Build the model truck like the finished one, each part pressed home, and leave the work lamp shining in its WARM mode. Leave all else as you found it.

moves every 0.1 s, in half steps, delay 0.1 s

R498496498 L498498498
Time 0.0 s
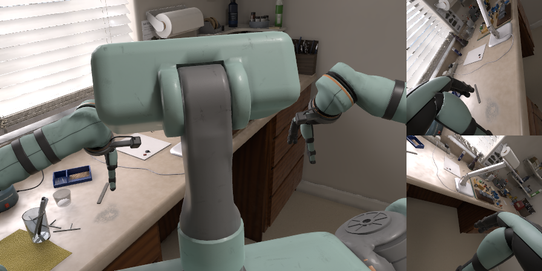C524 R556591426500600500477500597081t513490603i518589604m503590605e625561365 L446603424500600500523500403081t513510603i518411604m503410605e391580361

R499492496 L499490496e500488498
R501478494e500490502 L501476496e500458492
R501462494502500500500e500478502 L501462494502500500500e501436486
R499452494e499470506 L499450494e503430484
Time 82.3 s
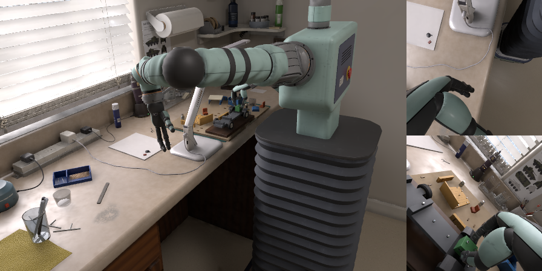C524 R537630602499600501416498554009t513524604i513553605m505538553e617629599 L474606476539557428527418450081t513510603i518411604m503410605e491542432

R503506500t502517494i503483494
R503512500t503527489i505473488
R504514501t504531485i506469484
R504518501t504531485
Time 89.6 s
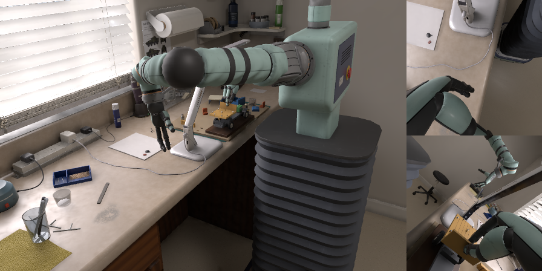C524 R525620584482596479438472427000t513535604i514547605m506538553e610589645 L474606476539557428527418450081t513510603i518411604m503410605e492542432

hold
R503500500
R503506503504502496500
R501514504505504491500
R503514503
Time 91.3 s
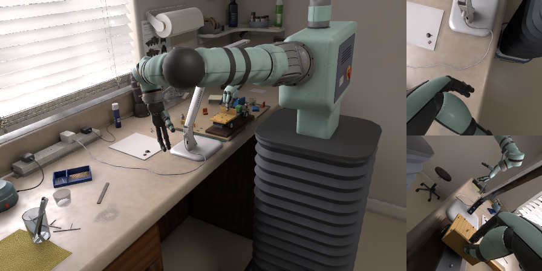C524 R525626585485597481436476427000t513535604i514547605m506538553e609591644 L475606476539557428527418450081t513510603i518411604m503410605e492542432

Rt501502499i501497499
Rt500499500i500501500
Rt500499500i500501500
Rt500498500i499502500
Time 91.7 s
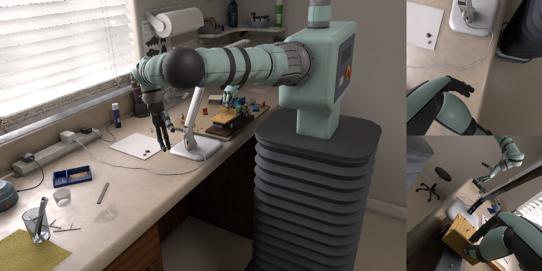C524 R525626585485597481436476427000t513534604i514548606m506538553e609591644 L475606476539557428527418450081t513510603i518411604m503410605e491542432

R503498500t500497500i499502500
Rt500493500i499505500m500500501
Rm500501503
Ri500502500m500499504
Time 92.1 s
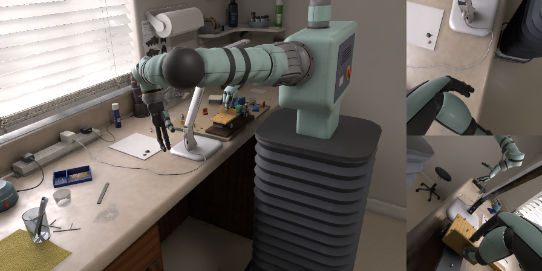C524 R525626585485597481436476427003t513529604i513551606m506538553e609591644 L474606476539557428527418450081t513510603i518411604m503410605e492542432

Rm500499506
R503494500m500499504
R503480500500502500500
R501466499500508500500t500497500i500502500m500500502
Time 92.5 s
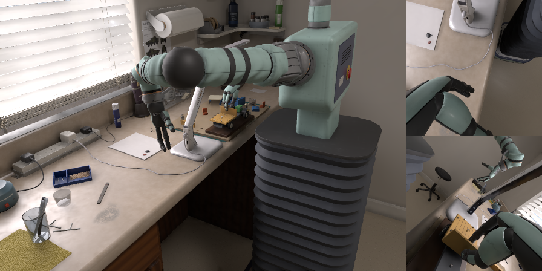C524 R525624585485597481435476428006t513526604i513553606m506537559e609590645 L474606476539557428527418450081t513510603i518411604m503410605e492542432

R497460486500524503500t500492500i500508500
R489460468500538506500t500488500i499512500
R478472457506540497500m499500502
R469490454511534486500i500505500
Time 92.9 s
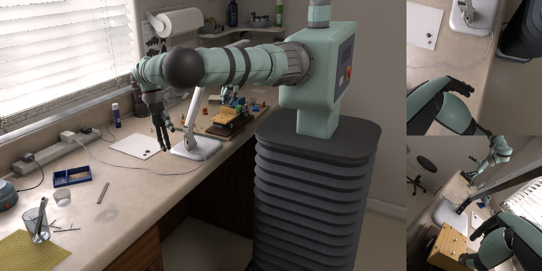C524 R523617580480597486422476442019t512518605i513561606m506537561e608590645 L475606477539557428527418450081t513510603i518411604m503410605e492542432

R474520467514528477500e419518472
R486542483515520473500m500500501e437514473
R497546494512512479500
R506538503507506490500
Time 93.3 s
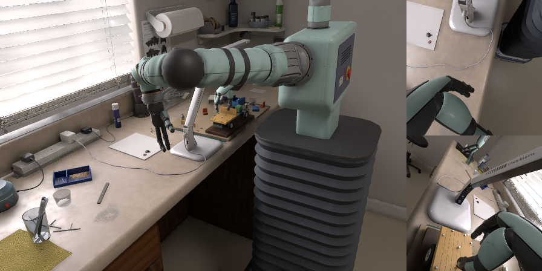C524 R518625575497600500410498456024t512514604i513564606m505537562e591594638 L474606476539557428527418450081t513510603i518411604m503410605e491542432

R507522504501502496500
R506506503
R503504500
R500510500
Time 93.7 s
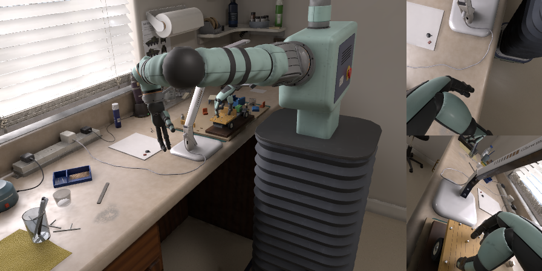C524 R519628575499600500410500457025t512514604i513564606m505537563e591596637 L475606476539557428527418450081t513510603i518411604m503410605e492542431

R500512500
R503518500
R504524501501500499500
R503528503t501502500i500502500
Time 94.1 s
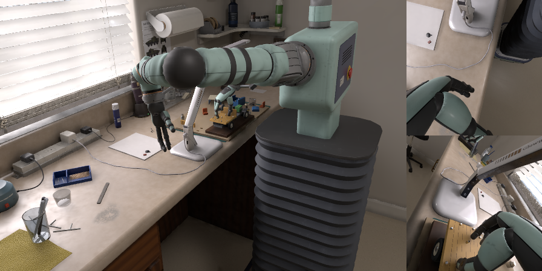C524 R518629575499600500410499457025t512513604i513564605m505537563e591596637 L475606476539557428527418450081t513510603i518411604m503410605e491542432

R503528503
hold
hold
R503510503i500502501
R503492503t502502501
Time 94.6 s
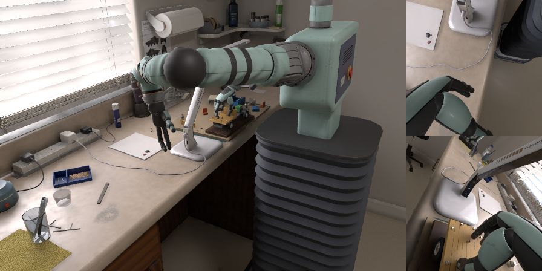C524 R519629575499600501410500457025t512513604i512564605m505537563e591596637 L475606476539557428527418450081t513510603i518411604m503410605e491543432

R501478501
R501466501t500500501
R504464499t499499500i500499500
R504466499
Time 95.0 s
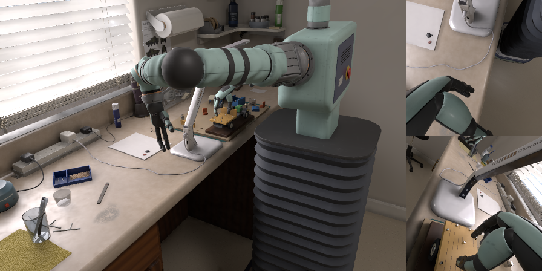C524 R518625576500600501410500457025t513515605i512566606m505537563e590593638 L474606477539557428527418450081t513510603i518411604m503410605e491542432

R504478499
Ri500499500
hold
R501498501
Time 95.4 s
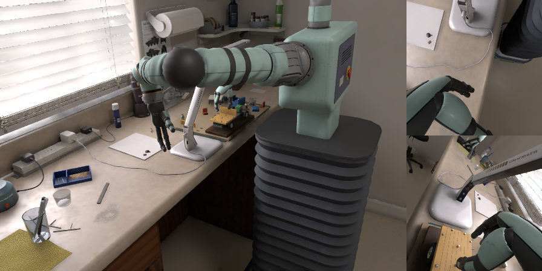C524 R519621575500600501410500457025t513514605i513565606m505537563e588591639 L475606476539557428527418450081t513510603i518411604m503410605e492542432

hold
R503498500 L503492500
R503500500e508500494 L503482500e499488501
Re513494490 L503474500e500478503
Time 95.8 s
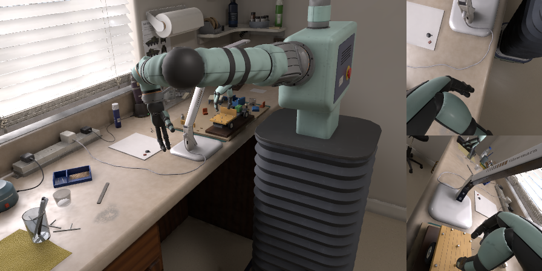C524 R518621575500600501410500457025t513514605i513565606m505537563e588591639 L474605476539557428527418450081t513510603i518411604m503410605e492542431

Re517486488 L504468501e500470503
Re517486488 L506466500e500470503
Re517484488 L503464500e500466503
Re514484488 L501466501e500468503
